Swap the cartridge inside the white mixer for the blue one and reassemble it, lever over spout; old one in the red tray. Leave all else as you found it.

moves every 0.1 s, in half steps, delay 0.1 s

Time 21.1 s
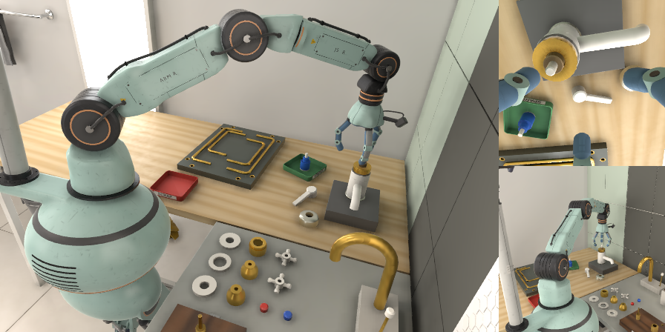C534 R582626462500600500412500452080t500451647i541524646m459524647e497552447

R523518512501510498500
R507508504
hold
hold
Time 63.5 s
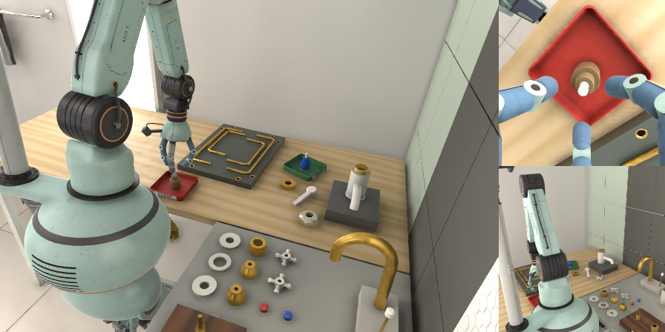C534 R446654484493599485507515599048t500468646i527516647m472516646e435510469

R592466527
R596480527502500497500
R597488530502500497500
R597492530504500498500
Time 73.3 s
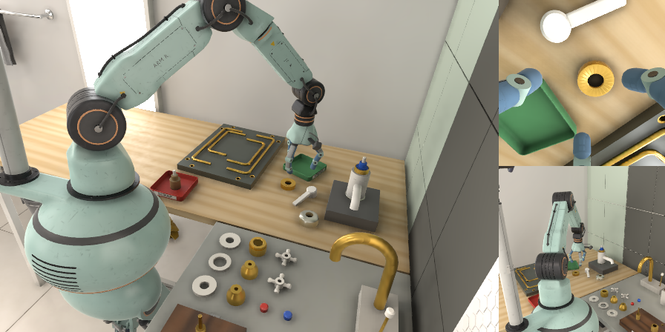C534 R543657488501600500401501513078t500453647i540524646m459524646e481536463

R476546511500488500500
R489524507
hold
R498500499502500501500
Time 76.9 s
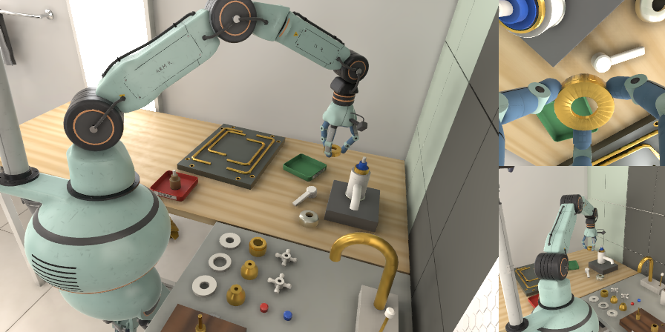C534 R570632475501600500400501505045t500472646i528516646m473516646e488540455

R593472457
R571496466
R545520481
R521534492
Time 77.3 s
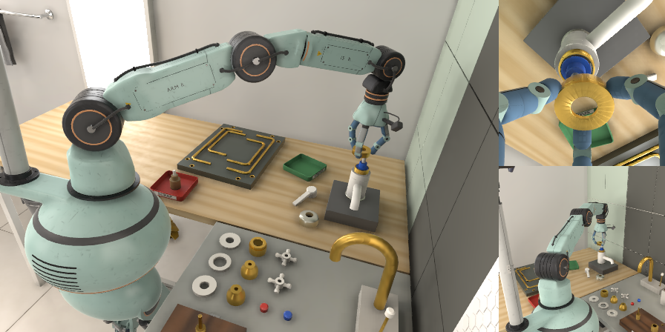C534 R586628466500600500400500505045t500472646i528516646m473516646e500560449

R508540498
R502526501
hold
hold
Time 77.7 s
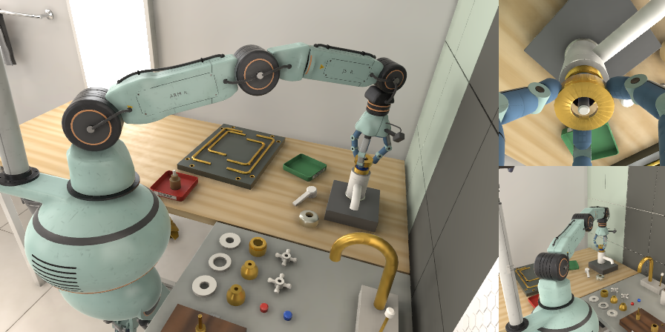C534 R588635466501600500400501505045t500472646i528516646m473516646e503567449

hold
R500510500
R503522499
R503526499
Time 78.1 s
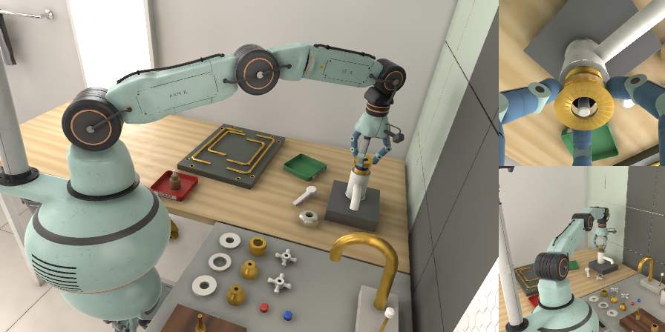C534 R588636466501600500400501505045t500472646i528516646m473516646e503567449

R501524498
R500514500
hold
hold
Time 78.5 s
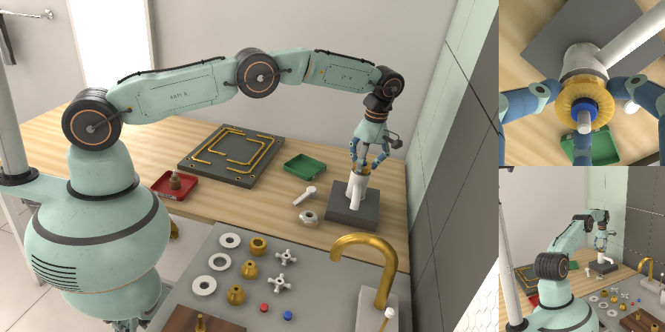C534 R588640465501600500400501505045t500472646i528517646m473516646e503569449

R502502501500522500500i479487491m519487491
R502502501500550500500t500516494i478486490m520486491
R502502501500578500500
R502502501500600500500i478487490
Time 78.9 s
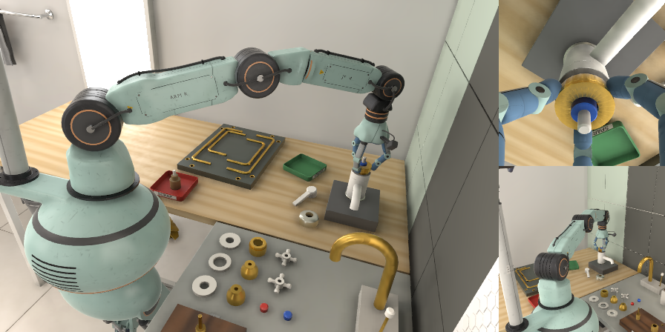C534 R588640465501600500404501529045t500472646i528516646m474516646e503569449

R501502503500610500500
R501502503500612500500
R501502503500612500500
R502502504500614500500
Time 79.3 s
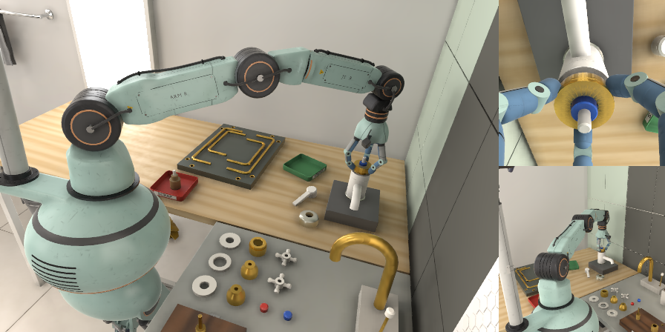C534 R588640465501600499454501589045t500471646i529515646m475516646e503569449

R502502504499614502500i476490490m518487491
R502502504500614500500
R502502504500614500500t500518493m516487492
R502502504500612500500
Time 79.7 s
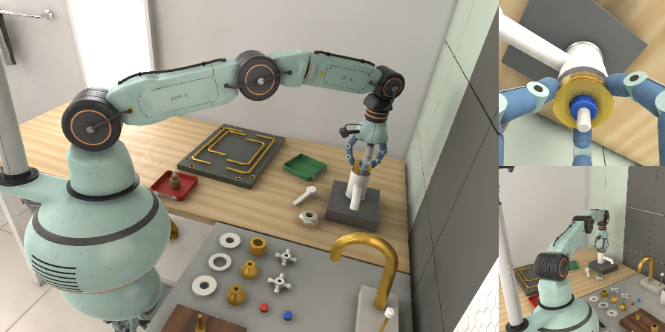C534 R588640465500600499536501593045t500470647i529514646m475515646e504571449

R503502502500612500500
R503502502500612500500
R503502502500614500500
R503502502500612500500i478492491m518489492
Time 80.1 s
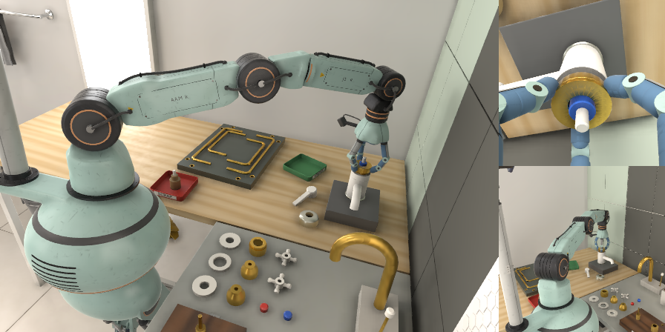C534 R588640465499600499593501536045t500469647i527514646m473513646e504572449

R503502502500610500500
R503502502500614500500
R504502500498614499500i480490492m521490492
R504502500498614499500
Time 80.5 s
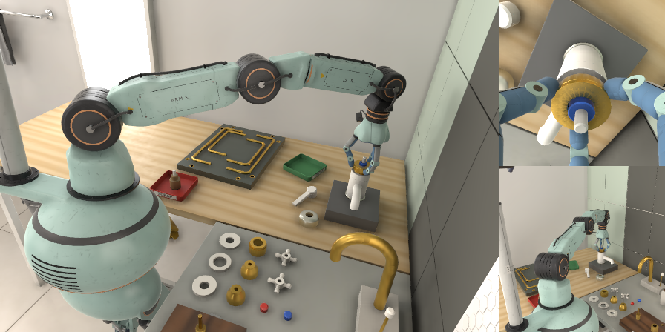C534 R588640465498600500589501455045t500469646i526515646m472513646e504572448

R504502500498612499500
R504502500500612500500
R504502500500610500500t500520493i482489492m522490491
R504502500498610499500
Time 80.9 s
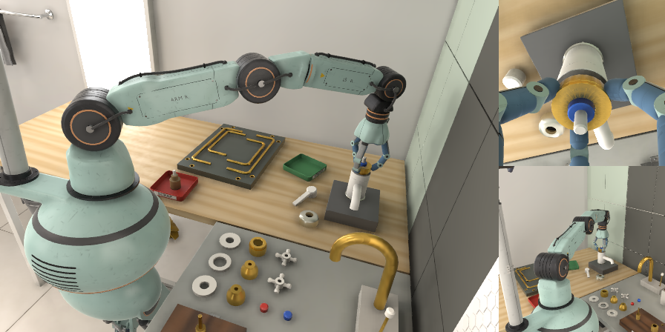C534 R588640466499600501527501404045t500470646i525516646m471513646e504572448

R503502499498612499500
R503502499498612499500t500518493i482487492m523489490
R503502499498612499500
R503502499500608500500
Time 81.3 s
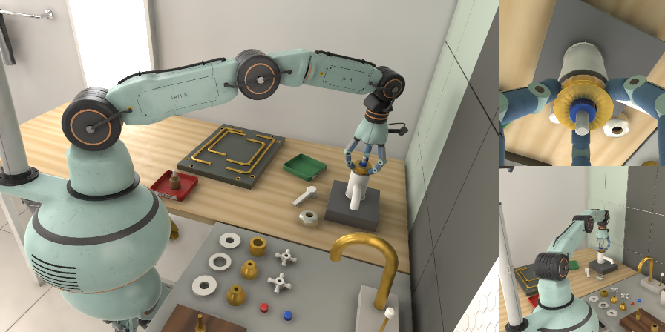C534 R588640466500600501448501415045t500472646i526516646m472515646e503570448

R503502499500590500500
R503502499500566500500i480486490m521487490
R503502499500536500500
R503502499500512500500
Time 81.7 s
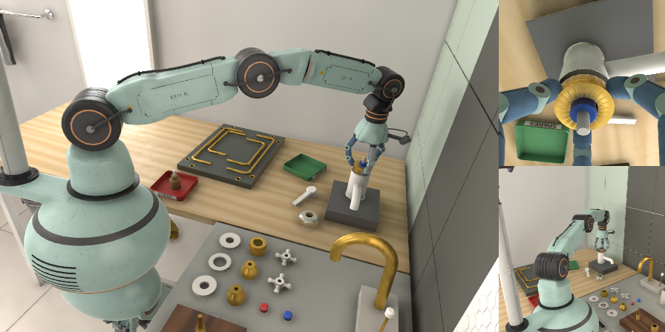C534 R588640466501600501409501458045t500472646i528516646m473516646e503569448

hold
hold
R500502500500498500500t500509497i489493496m511493496
R498500499500496500500t500499500i499500500m500500501
Rt500498500i502501500m498501500
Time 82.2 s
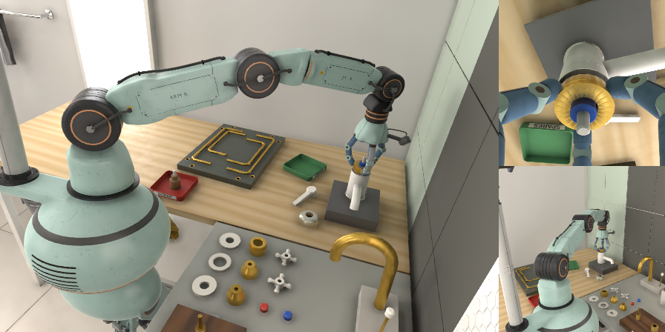C534 R588640466501600501408501460045t500472646i528516646m473516646e503569448

R498502499500494500500t500497500i503502500m497502500
R498502499500476500500t500493500i505503500m495503500
R500500500500454500500t500492500m495503500
R500500500500424500500t500495500i502501500m497501500
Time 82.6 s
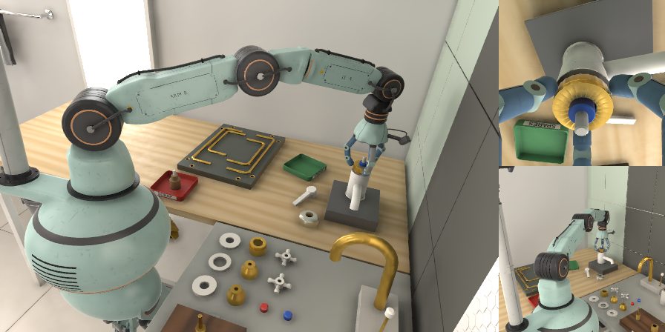C534 R588640465501600501412501452054t500466646i531518646m470518647e503568448

R500500500500402500500t500499500m499500500
R500498500501394498500
R500500500501392498500
R500500500500390500500
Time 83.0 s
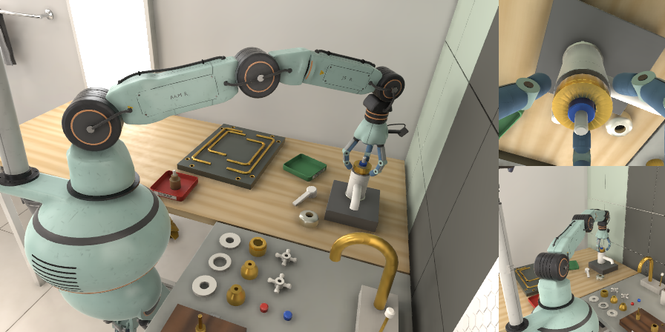C534 R588640465500600501461501408061t500462646i533519646m467519647e503568448

R502500501500390500500
R502500501502390501500
R500500500502390501500
R498502499503390499500
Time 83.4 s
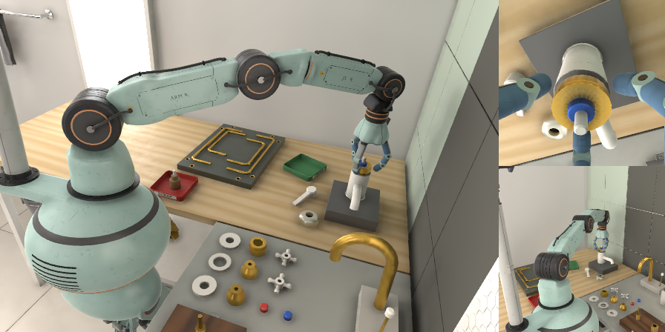C534 R588640466499600500542501409060t500462646i533519646m467519647e504570448

R500500500501388498500
R500500500500390500500
R500500500500390500500
R500500500501390498500
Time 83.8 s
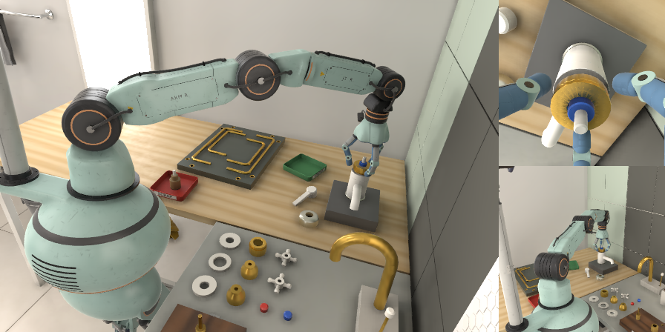C534 R588640466499600500595501469060t500462646i533519646m467519647e504571449

R500498500501388498500
R497500501500390500500
R500502500500392500500
R500500500500390500500
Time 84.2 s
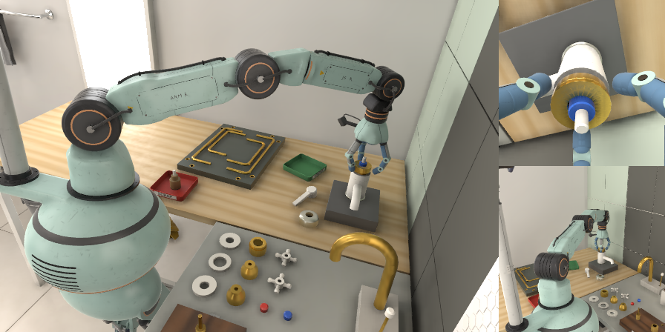C534 R588640466500600499587500549060t500462646i533519646m467519647e503569449

R500500500500390500500
R500500500500392500500
R500500500500390500500
R500500500500388500500
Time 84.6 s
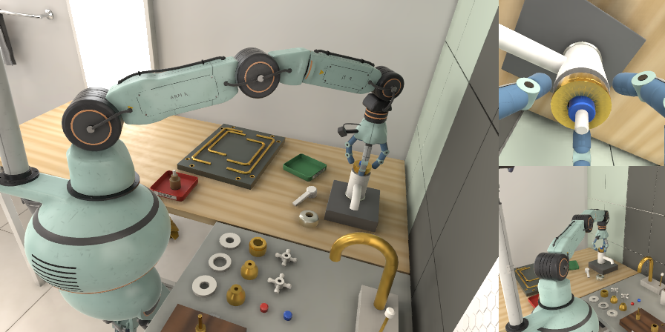C534 R588640466500600499524501597060t500462646i533519646m467519647e503569449

R500500500500388500500
R500500500502390501500
R500500500502390501500
R500500500501390498500
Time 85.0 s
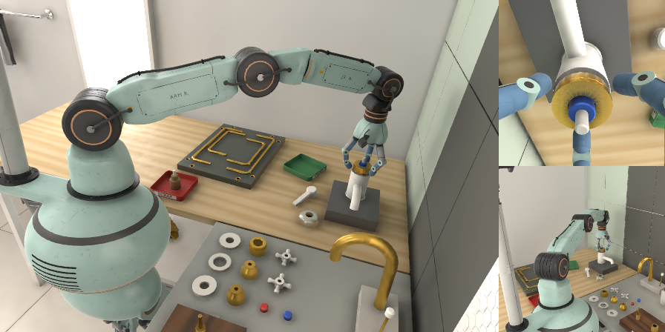C534 R588640466500600499444501583060t500462646i533519646m467519647e503569449

R500500500501394498500
R500498500500414500500
R500500500500438500500
R500500500500466500500
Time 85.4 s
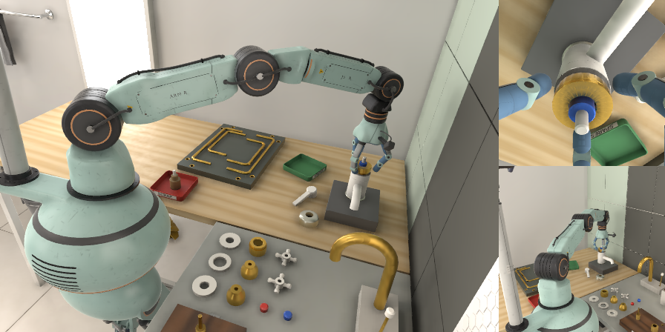C534 R588640465501600500403501523060t500462646i533519646m467519647e503568449

R500500500500488500500
hold
hold
R500500500500494500500t500505500i496498500m504498500
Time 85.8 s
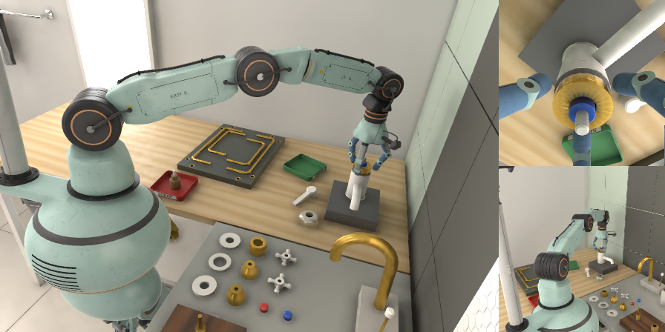C534 R588640466501600500400501508060t500462646i533519646m467519647e503568449

R500500500500490500500
Rt500505500i496498500m504498500
R500500500500498500500t500505500i496498500m504497500
Rt500505500i496498500m504497500
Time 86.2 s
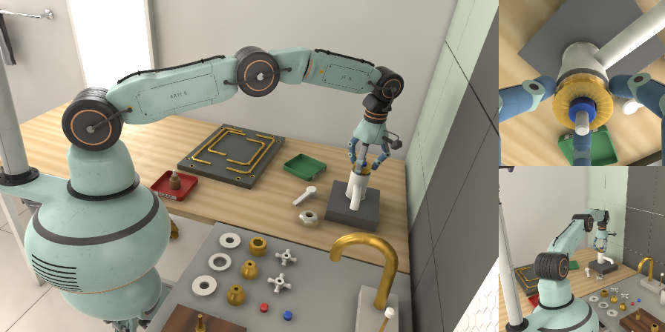C534 R588640466501600500400501503052t500467646i530517646m470517647e503568449

R500500500500504500500t500499500i501500500m504497500
R500500500500522500500t500506498i493495498m508496497
R500500500500548500500t500513495i484491494m516491493
R500500500500578500500t500519493i477487490m521487490
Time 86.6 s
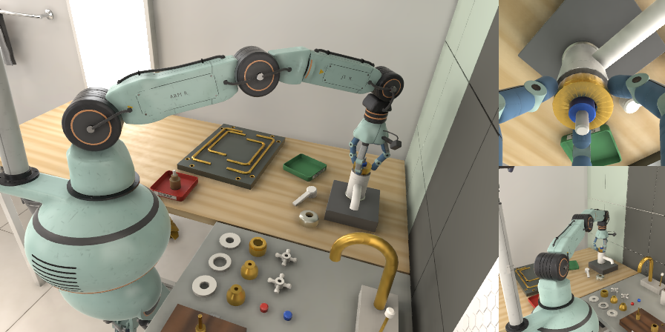C534 R588640466501600500400501510048t500468647i529516646m473516647e503568449

R500500500500600500500i478489490
R500498500500610500500
R500498500500610500500
R500498500499610502500i479489491
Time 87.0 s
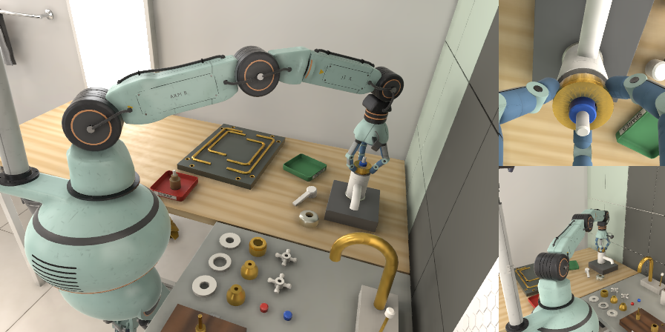C534 R588641465501600500429501571045t500470646i527515646m475516646e503568449

R499498502499610502500
R499498502500610500500
R499498502500612500500
R499498502499612502500
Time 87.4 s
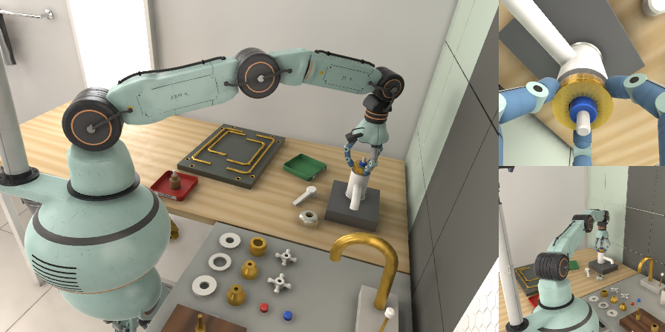C534 R588641465500600499504501600045t500470646i528515646m475515646e503569449

R499500502499612502500
R501500503500610500500i478490491m519487491
R501498503500612500500
R501498503499612502500
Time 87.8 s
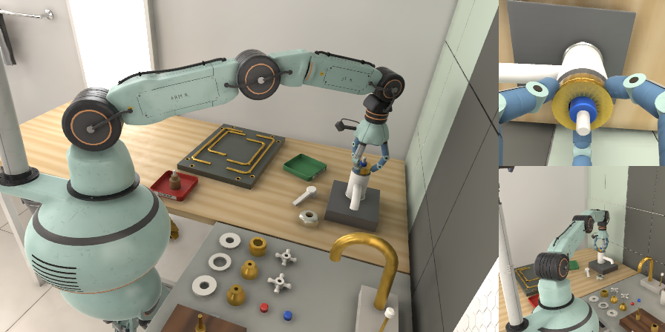C534 R588641465500600499577501563045t500470646i527515646m474515646e503570449

R501500503499612502500
R502498501500610500500
R502498501500610500500
R502498501498612499500
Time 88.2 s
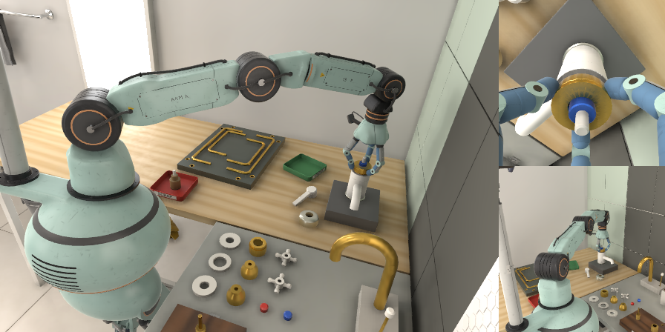C534 R588641465499600500599501485045t500470646i526515646m473514646e504571448

R502498501498612499500i481489491
R502500501500610500500
R502500501500612500500
R502498501500610500500
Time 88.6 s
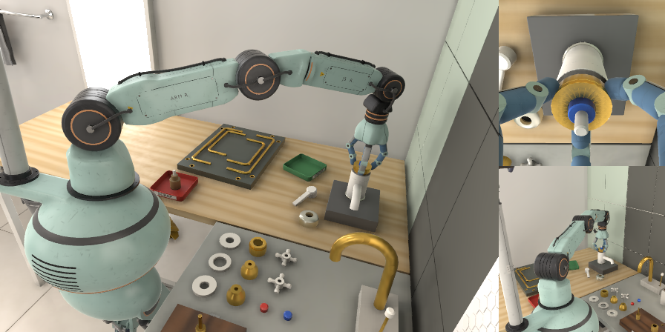C534 R588641465499600500555501417045t500470646i526515646m473514646e504570448

R502498501500614500500
R502500501500610500500
R500498500498610499500
R500498500497614501500
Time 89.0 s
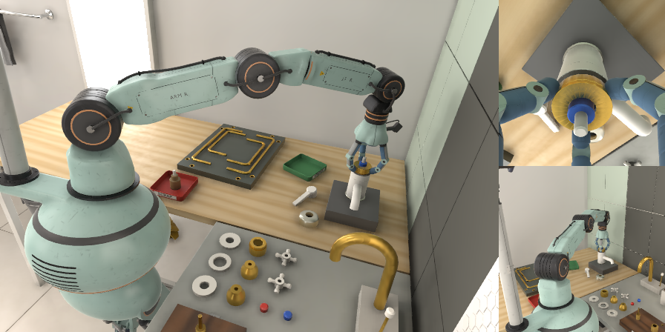C534 R588641465500600501476501403045t500470646i526516646m473515646e503569448

R502500501499610502500
R502498501500590500500
R500498500500564500500
R500498500500534500500
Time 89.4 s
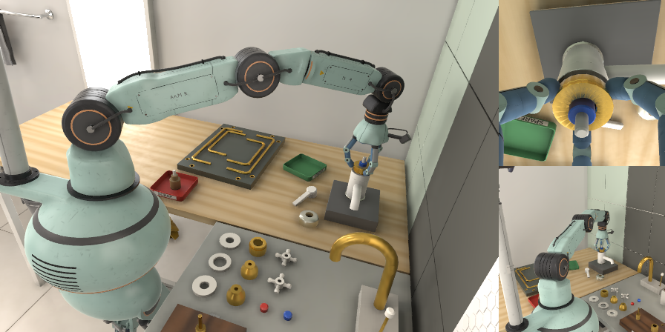C534 R588641466500600501415501447045t500470646i527516646m474515646e503568449

hold
hold
R500500500500498500500t500513495i485491494m515489493
R500500500500496500500t500504499i495497499m505496499
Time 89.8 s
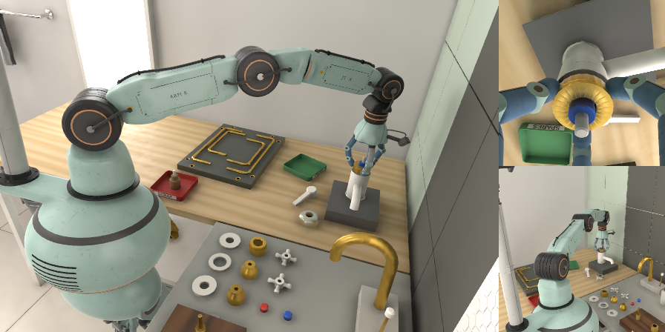C534 R588641466501600501408501460045t500470646i527516646m474515646e503568449

R500500500500496500500t500499500i501500500m499501500
R500500500500494500500t500497500i503501500m498502500
R500502500500476500500t500495500i504502500m496502500
R500502500500452500500t500494500i505503500m495503500
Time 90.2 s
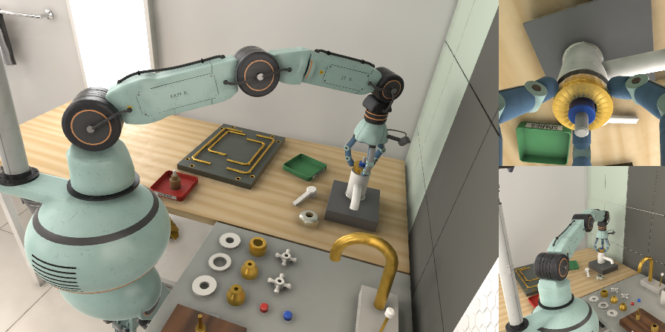C534 R588641465501600501410501457050t500468646i529517646m472516647e503568449

R500500500500424500500i504502500
R500500500501402498500i501500500m498501500
R500500500501392498500
R500500500500388500500
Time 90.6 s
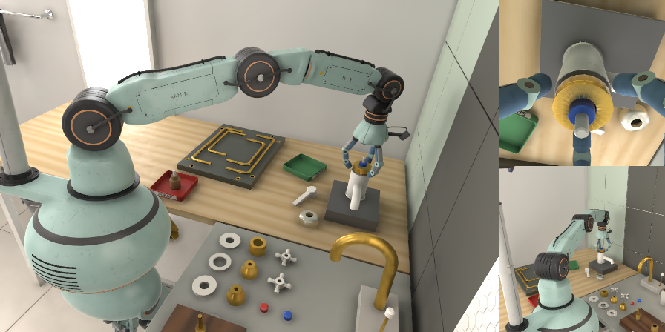C534 R588641466500600501443501418060t500462646i533519646m467519647e503568449

R500500500500392500500
R500500500502390501500
R500500500502392501500
R500500500500388500500
